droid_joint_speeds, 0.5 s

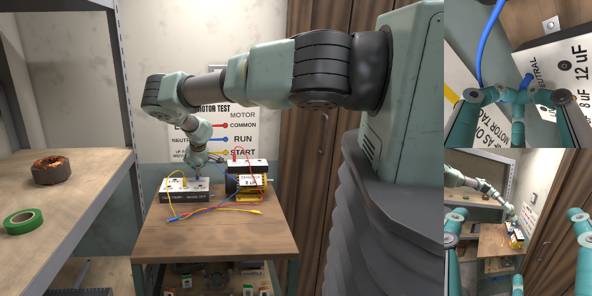R joints 44 36 -1 107 -91 99 -135, 450 -156 519, 3 100 -9, 95 -6 -29, 142, tips 0 -82 147, 71 41 147, -71 41 147. L joints 65 69 -97 75 67 -38 64, 540 605 95, 49 23 -84, -77 -33 -54, 0, tips 0 4 134, 7 -3 135, -7 -4 135. Torso joints 491. Base. Camera -415 251 558, 91 24 -35, 25 -97 -2

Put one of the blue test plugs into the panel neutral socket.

[0.00, 0.00, 0.00, 0.00, 0.00, 0.00, 0.00, 0.00, 0.000, 0.000, 0.000, 0.000, 0.000, 0.000, 0.000, 0.000, 0.000, 0.00, 0.00, 0.00, 0.00, 0.00, 0.00, 0.00, 0.90, 0.000, 0.068, 0.046, 0.076, -0.045, 0.070, -0.076, -0.043, 0.073, 0.000, 0.000, 0.000, 0.000]
